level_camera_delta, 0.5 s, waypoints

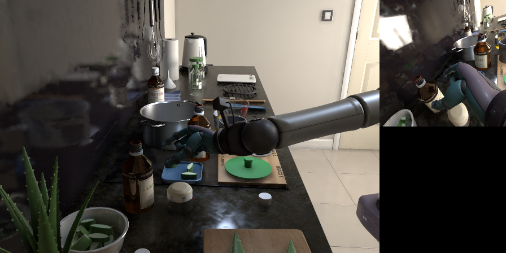R -55 382 799, -86 50 -10, -16 -8 98, 53, tips 15 0 124, 15 91 126, 7 44 74, -10 40 66, -22 39 60. Base. Camera 520, 0 37 93, 100 0 0

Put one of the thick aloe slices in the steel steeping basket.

R514512538522475472471t500522500i500480500m500500500r500500500l500500500
